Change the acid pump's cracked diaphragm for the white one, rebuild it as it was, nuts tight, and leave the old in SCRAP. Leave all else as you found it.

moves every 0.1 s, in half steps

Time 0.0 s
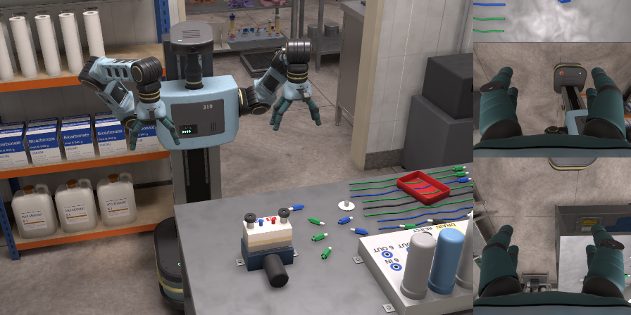C531 R435682591500600500598500521112t519434631i519566631m481566631r481434631e384649644 L540673601500600500402500478112t519566631i519434631m481434631r481566631e539651670

R500498502 L500500502
L500498502
R500492502e502494498 L500492504e498494496
R500482502e502484498 L498482504e500484498
R500472504e500472498 L498472504e500472498
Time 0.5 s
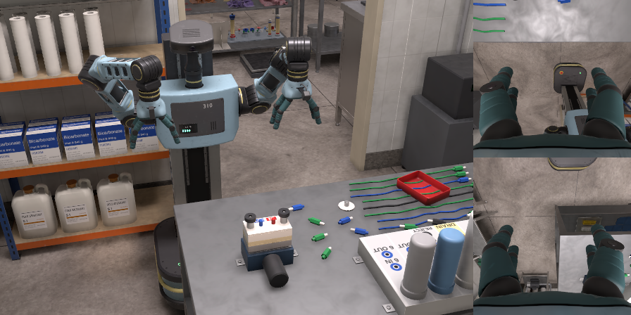C531 R435680590500600500598500521112t519434631i519566631m481566631r481434631e384648644 L540672601500600500402500478112t519566631i519434631m481434631r481566631e539650670

R500462504e500464498 L500462502e500464496
R500454502e502454498 L500454502e498456496
R500444502e504450498 L500444502e496452494
R500436502e506446498 L500436502e493450491
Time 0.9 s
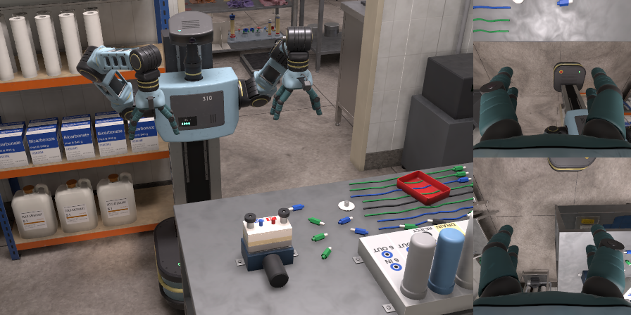C531 R435672591500600500598500521112t519434631i519566631m481566631r481434631e384641644 L541663601500600500402500478112t519566631i519434631m481434631r481566631e539643670

R498434502e506446498 L500434504e491450491
R498440502e504448498 L498440502e494450494
R498444502e504448498 L498444502e496450494
R500444502e502448498 L498446502e498450496
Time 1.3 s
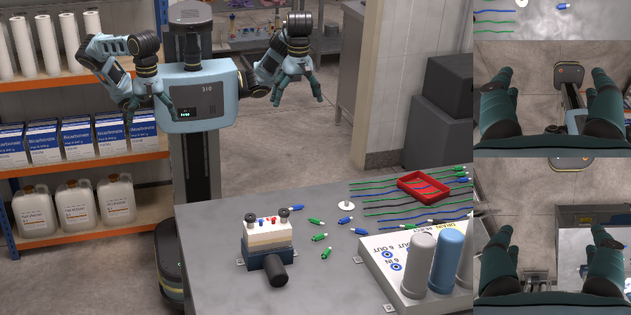C531 R435662591500600500598500521112t519434631i519566631m481566631r481434631e384631644 L540653601500600500402500478112t519566631i519434631m481434631r481566631e538634669

R500444502e502448498 L500444504e498448496
R500448502e502448498 L500448504e500448498
R500448504e502448498 L500446504e498450496
R500448504e502450498 L500448502e498450496
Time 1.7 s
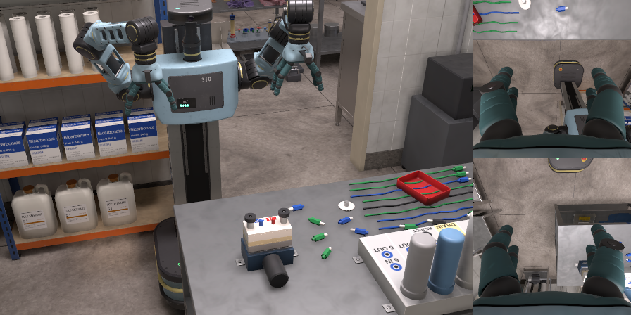C531 R435653591500600500598500521112t519434631i519566631m481566631r481434631e384622644 L540644601500600500402500478112t519566631i519434631m481434631r481566631e538625669

R500446502e502448498 L500446502e496450496
R498446502e502448498 L500448502e498448498
R498444502e502448498 L500444504e498448496
R500446502e502448498 L500446504e500450496
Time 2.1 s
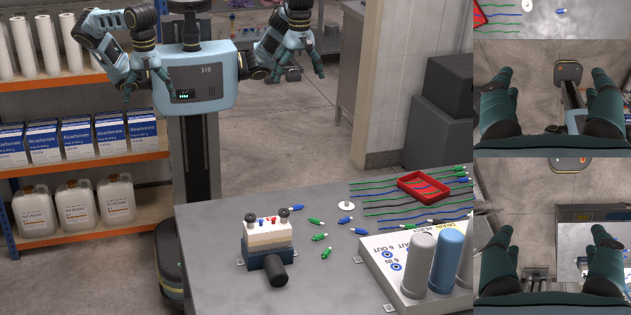C531 R435643591500600500598500521112t519434631i519566631m481566631r481434631e384613644 L541635601500600500402500478112t519566631i519434631m481434631r481566631e537616669

R500448502e502448496 L500448504e500450498
R500448502e502448496 L498448504e498450496
R500448502e502450498 L498448502e498450496
R500446504e502448498 L498446502e498450496
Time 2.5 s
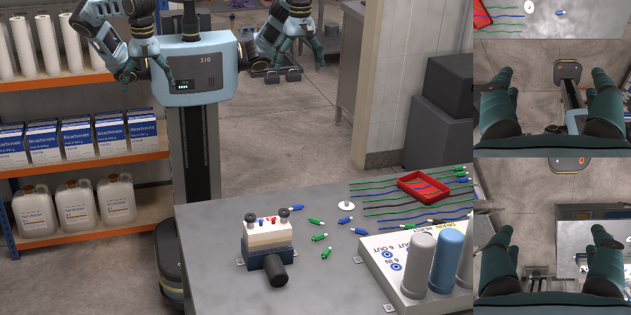C531 R435635590500600500598500521112t519434631i519566631m481566631r481434631e384604644 L540626601500600500402500478112t519566631i519434631m481434631r481566631e538607669

R500444504e502448498 L500446504e498450496
R500446504e502448498 L500448504e498450498
R500448502e502450498 L500448504e498450496
R498448502e502450496 L500448504e498450496
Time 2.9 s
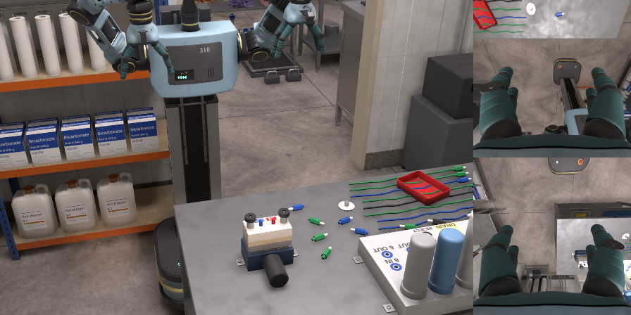C531 R435625591500600500598500521112t519434631i519566631m481566631r481434631e384595644 L540617601500600500402500478112t519566631i519434631m481434631r481566631e538597670

R498446502e502450496 L500446502e498450494
R498446502e502448498 L500446502e498450496
R500446504e502448498 L498446504e498448496
R500446504e502448498 L498446504e498450496
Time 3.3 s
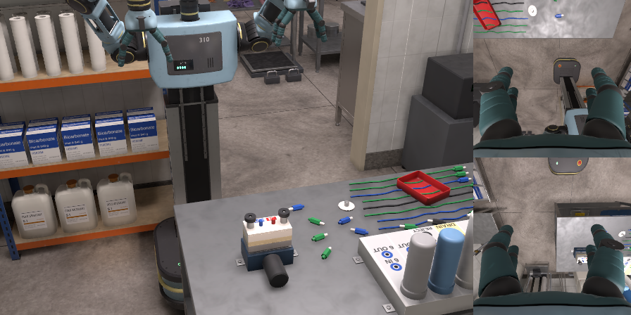C531 R435616590500600500598500521112t519434631i519566631m481566631r481434631e384586644 L540608601500600500402500478112t519566631i519434631m481434631r481566631e538588669

R500446504e502448498 L500446504e498450496
R500446502e502448498 L500448504e498450496
R500450502e502450496 L500452504e500450498
R500458502e498452496 L500458504e504450502
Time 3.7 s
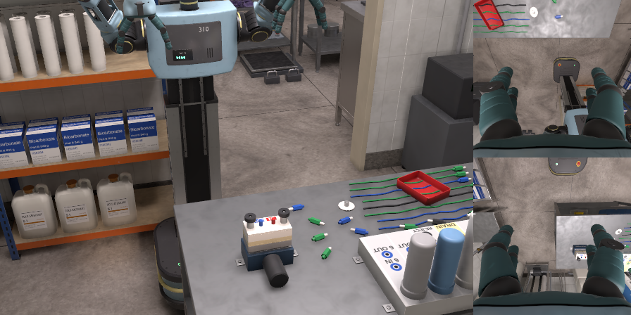C531 R435608590500600500598500521112t519434631i519566631m481566631r481434631e384577644 L540599601500600500402500478112t519566631i519434631m481434631r481566631e538579670

R500468504e496458498 L500466504e506456502
R500478504e498470498 L500476502e504470500
R500486504
hold
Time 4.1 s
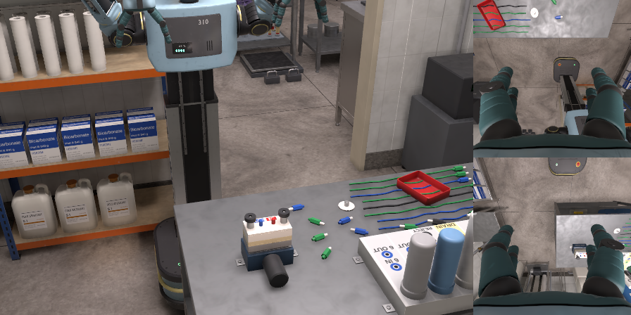C531 R435604591500600500598500521112t519434631i519566631m481566631r481434631e384571644 L541595601500600500402500478112t519566631i519434631m481434631r481566631e539573671

hold
L498498504
hold
hold
hold
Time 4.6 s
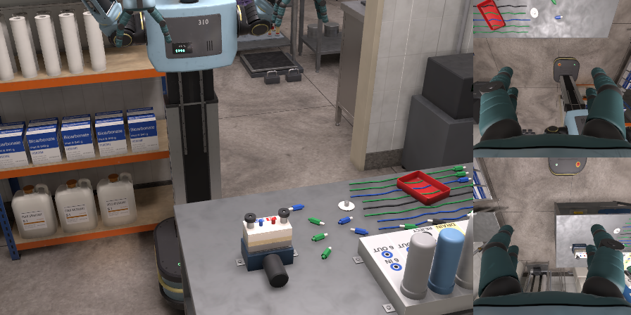C531 R435604591500600500598500521112t519434631i519566631m481566631r481434631e384571644 L540595601500600500402500478112t519566631i519434631m481434631r481566631e539573671

L500498504 B502500499
B507501496
B515503492
R500502496 B524504487
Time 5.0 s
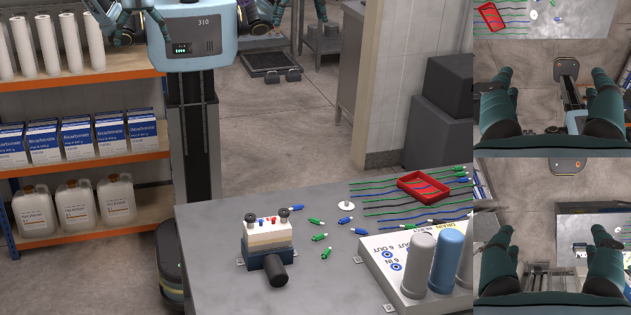C531 R434604589500600500598500520112t519434631i519566631m481566631r481434631e384571641 L540595598500600500402500480112t519566631i519434631m481434631r481566631e539573666

B533505483
B539506479
B544507476
B548508474
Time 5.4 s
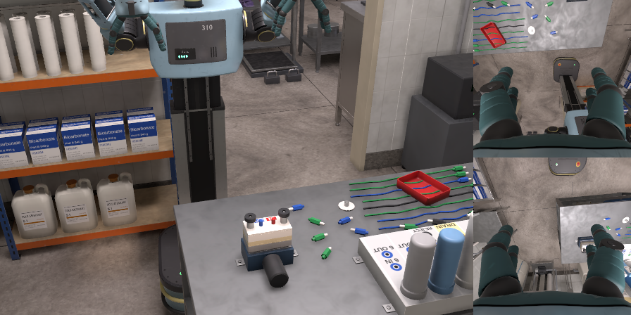C531 R433604573500600500599500514112t519434631i519566631m481566631r481434631e386571630 L539596576500600500401500486112t519566631i519434631m481434631r481566631e542573645

B551508473
B552508472
B552507473
B549507474
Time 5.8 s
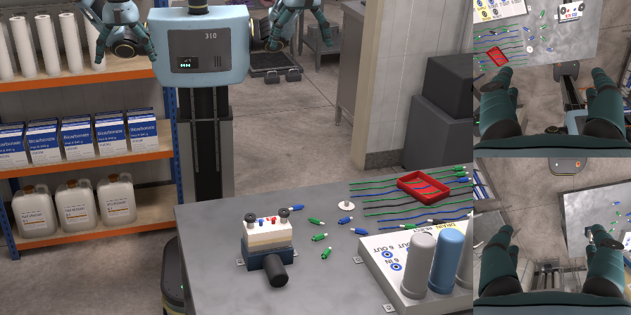C531 R429604554500600500600500506112t519434631i519566631m481566631r481434631e387571615 L535595548500600500400500494112t519566631i519434631m481434631r481566631e544573617

B546507475
B541506478
B534505482
B527504485
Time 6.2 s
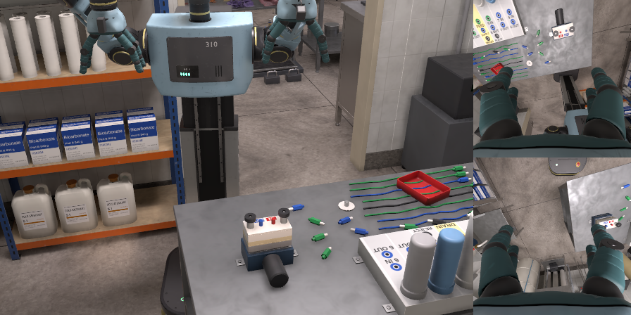C531 R425604538500600500600500499112t519434631i519566631m481566631r481434631e386571603 L530595525500600500400500501112t519566631i519434631m481434631r481566631e544573594

B519504489
B511502494
hold
hold
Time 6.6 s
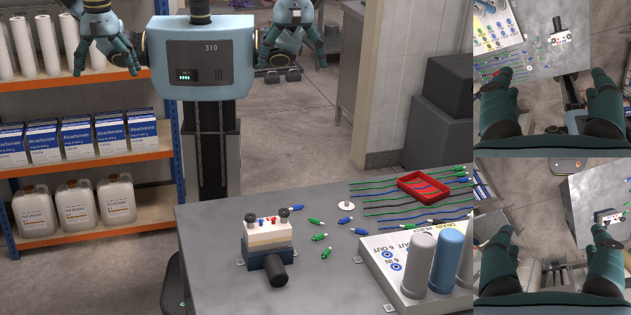C531 R423604534500600500600500497112t519434631i519566631m481566631r481434631e386571599 L528595518500600500400500503112t519566631i519434631m481434631r481566631e544573587

hold
hold
hold
hold
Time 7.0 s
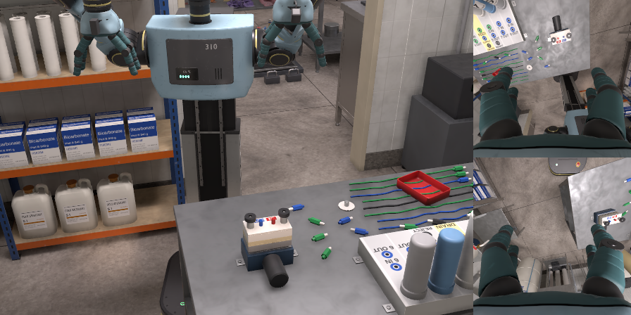C531 R423604535500600500600500497112t519434631i519566631m481566631r481434631e386571599 L528595519500600500400500503112t519566631i519434631m481434631r481566631e543573587

hold
hold
hold
R491498511 L502520504500512500500t500489500i500511500m500511500r500489500
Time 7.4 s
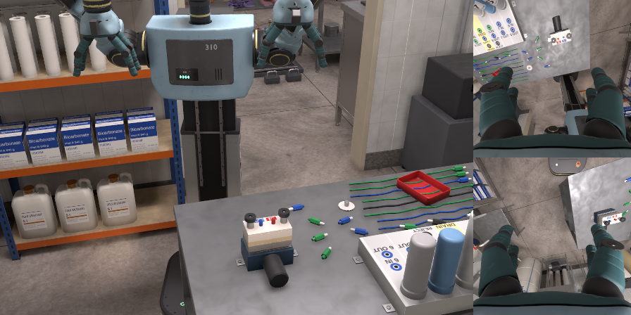C531 R423604535500600500600500497112t519434631i519566631m481566631r481434631e386571599 L528595519500600500400500503112t519566631i519434631m481434631r481566631e543573587

R483500515 L504548500500526500500t500488500i500512500m500512500r500488500e538514499
R472500522e469508510 L506584498500546500500t500489500i500511500m500511500r500489500e566528497
R464500528e457516513 L508608497500560500500t500489499i500511499m500511499r500489499e577538495
R451500537 L508624495500570500500t500489500i500511500m500511500r500489500
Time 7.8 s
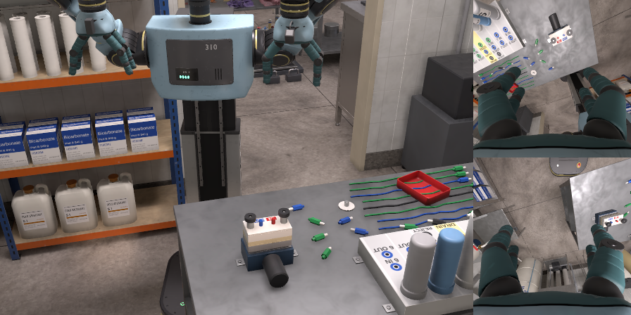C531 R419604538500600500600500497112t519434631i519566631m481566631r481434631e381572601 L529607518500600501403500525089t519552631i519447631m481447631r481553631e552576587

R441500544 L508632495500576502500t500488500i500511500m500511500r500489500
R428500553 L506636494500578502500t500488500i500512500m500512500r500488500
R422498561e431534539 L505638492498580502500t500488500i500511500m500511500r500488500e552562480
R417498562e429540539 L505638490498578500500t500490500i500511500m500511500r500488500
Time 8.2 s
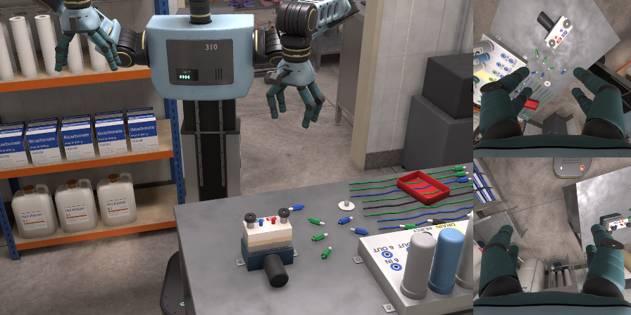C531 R408604545500600499600500497112t519434631i519566631m481566631r481434631e370575608 L530631517500600501424500565061t519537631i519460631m481460631r481540631e563585585

R417500562e435544540 L505638488500578500500t500495500i500505500m500505500r500495500
R422500559e442546534 L505638486500578500500t500497500i500505500m500505500r500495500
R428500553 L503638486500578502500t500497499i500505499m500505499r500495499
R439500546e466530532 L503634486498576502500t500490498i500515497m500515497r500485497
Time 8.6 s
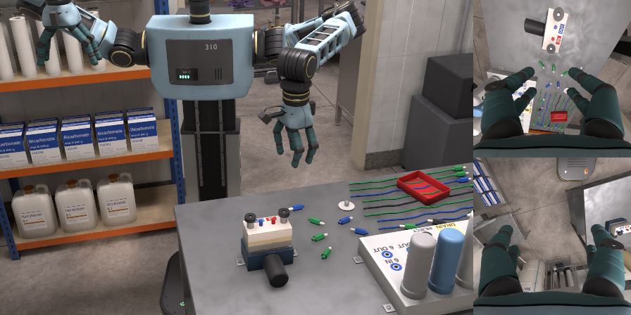C531 R394604555501600499600499497112t519434631i519566631m481566631r481434631e359584615 L531654514500600501462500592048t519531631i519467631m481467631r481532631e567595581

R451498539e480514535 L501628488498572502500t500496499i500505499m500505499r500495499
R464498532e490504533 L501606490498560500500t500503501i500499501m500499501r500502501e504562476
R472498526e494498528 L500580494500546500500t500506501
R483498517 L500546496500528500500r500505501
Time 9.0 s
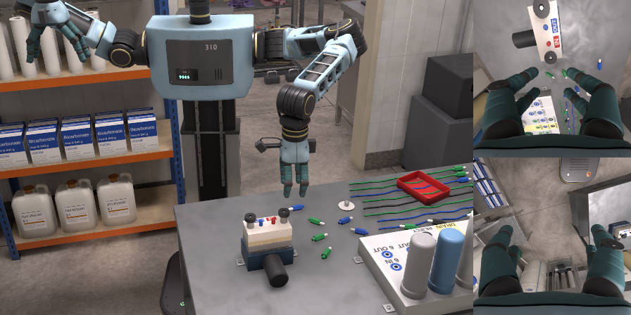C531 R386604560501600500600499497112t519434631i519566631m481566631r481434631e356586621 L531674512500600500498500600042t519530631i519471631m481471631r481529631e568605577

Li500498500m500498500
L500506502
hold
hold
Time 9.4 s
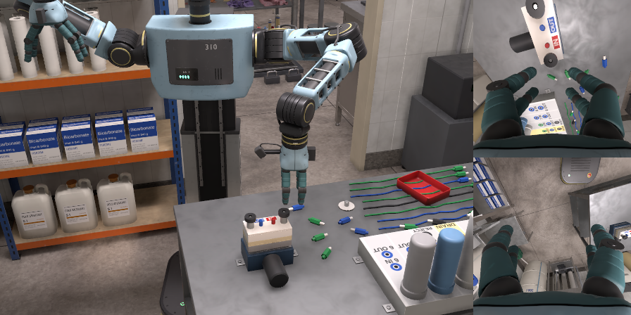C531 R385604561500600500600500497112t519434631i519566631m481566631r481434631e355586622 L531677511500600500504500600046t519531631i519469631m481469631r481531631e568606577

hold
hold
hold
R502498506 L502496504
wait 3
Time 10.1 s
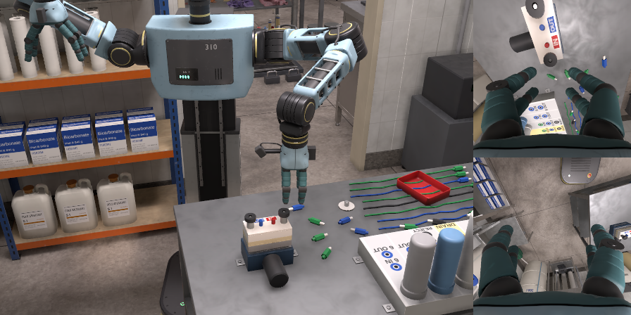C531 R385604561500600500600500497112t519434631i519566631m481566631r481434631e355586622 L531676512500600500504500600046t519531631i519469631m481469631r481531631e568606577

hold
L500522500t500496500i500504500m500504500r500496500
L500542500t500495499i500509498m500509498r500491498
L498558500t500496500i500503500m500503500r500496500
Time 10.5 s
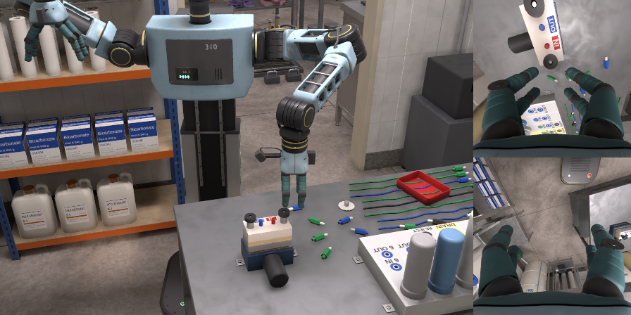C531 R385604561500600500600500497112t519434631i519566631m481566631r481434631e355586622 L531681511500600500504500600037t519528630i519474630m481474630r481526631e568607576

L500560500t500493499i500511498m500511498r500489498
L500552500t500500501i500498501m500498501r500502501
L500542502t500496501i500504501m500504501r500496501
L500526502t500494501i500503501m500503501r500497501
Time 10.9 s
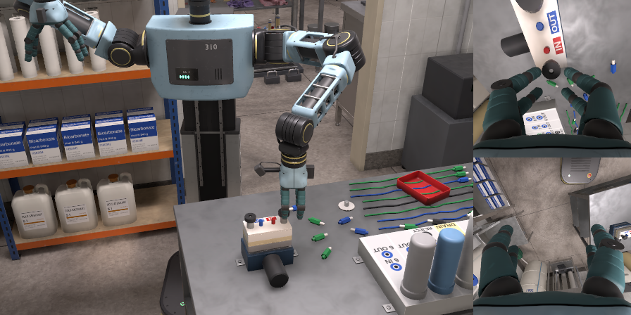C531 R385604561500600500600500497112t519434631i519566631m481566631r481434631e355586622 L530689511500600501504499600031t519524631i519477631m481477631r481523631e567611574

Lt500494499i500509498m500509498r500491498
Lt500496500i500504500m500504500r500496500
Lt500495500i500499500m500504500r500495500
Lt500501500m500503501
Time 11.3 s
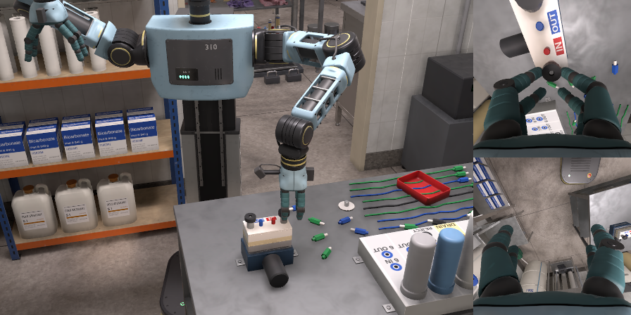C531 R385604561500600500600500497112t519434631i519566631m481566631r481434631e355586622 L530690511500600500504500600024t519518631i519479631m481483631r481517631e567612574

Lt500498500i500503500m500501500r500499500
Lt500491496i500517494m500512495r500488495
Lt500482493i500527489m500523489r500477489
Lt500479490i500532484m500527485r500473485
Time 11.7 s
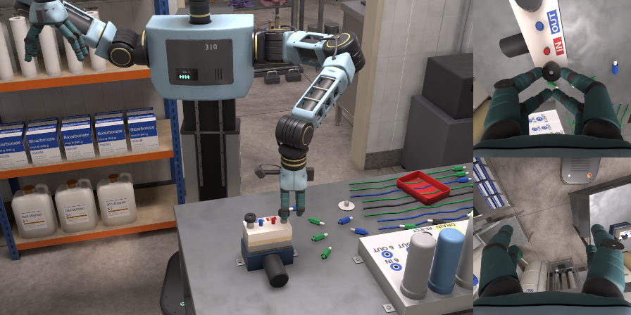C531 R385604561500600500600500497112t519434631i519566631m481566631r481434631e355586622 L530690511500600500504500600020t519517630i519481631m481494627r481506627e567612574

L502498504498492500500m500519489r500481489
L499498510498450500500t500479491i500532484m500518489r500482489
L497498518500404500500
L494498522500368502500
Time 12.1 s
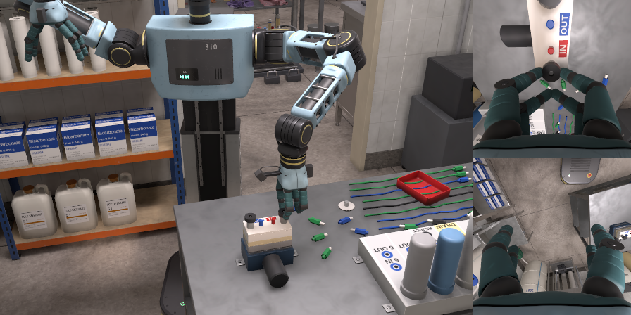C531 R385604562500600500600500497112t519434631i519566631m481566631r481434631e355586622 L530690513500600500470500596020t518517630i519481631m481495626r481505627e568611575

L490498523500354502500
L487498521500350500500
L483498517500350500500
L479498513500348500500e494504496
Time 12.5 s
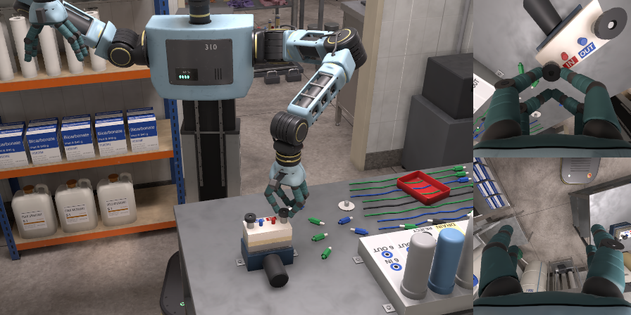C531 R385604561500600500600500497112t519434631i519566631m481566631r481434631e355586622 L527690515500600500408500539020t518517630i519481631m481495627r481505627e568610576

L477498508500348500500e492508493
L478498502500348500500e485504489
L478498496500348500500
L480498493498348500500
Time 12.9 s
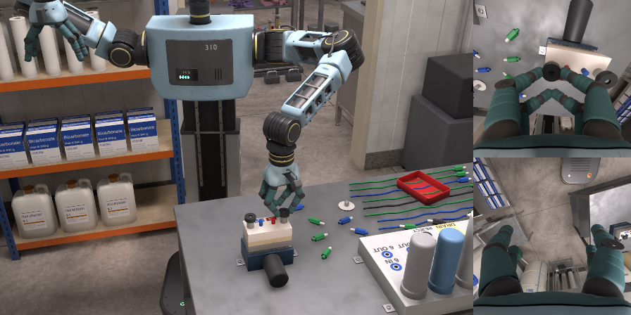C531 R385604561500600500600500497112t519434631i519566631m481566631r481434631e355586622 L523690515500600500412501452019t519517630i519481631m481495626r481505627e566610574

L485498489498348500500
L487498485498350500500e479504487
L491498483500350500500
L497498482500348502500
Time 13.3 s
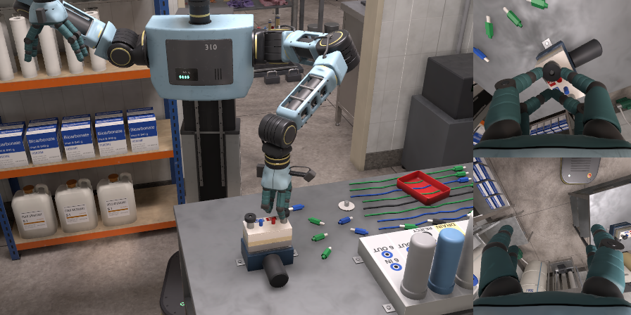C531 R385604561500600500600500497112t519434631i519566631m481566631r481434631e355586622 L521690512500600500481500402019t518517631i519482631m481495626r481505627e563610572

L501498480500348500500
L507498482498348500500e487508491
L511498483500348500500e490508495
L517498487500348500500e492506495
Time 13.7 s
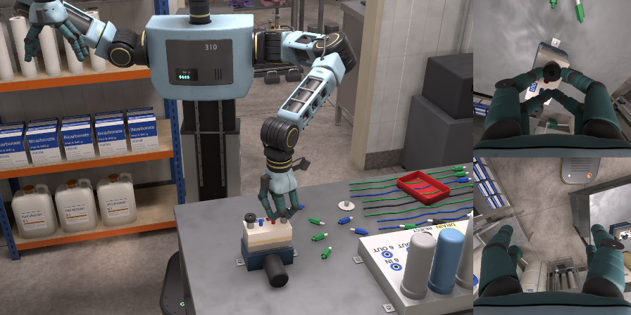C531 R385604561500600500600500497112t519434631i519566631m481566631r481434631e355586622 L522690508500600500565500424019t518517631i519482631m481495626r481505627e560611571

L521498489500348500500
L522498496500348500500e502506500
L524498500498348500500e508506503
L524498506500348500500
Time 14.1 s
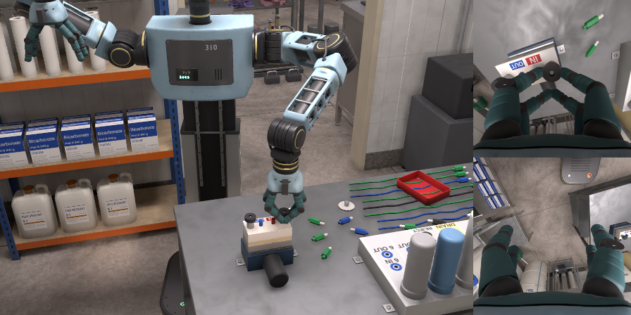C531 R385604561500600500600500497112t519434631i519566631m481566631r481434631e355586622 L526690506500600500600500503019t518517631i519482631m481495626r481505627e561611571

L523498510500354500500t500484493i500524489m500514492r500486492
L517498511500384500500t500494498i500509497m500505498r500495498
L511498509500422500500t500501500i500499500m500499500r500501500
L506498506500458500500t500504500i500497500m500497500r500503500
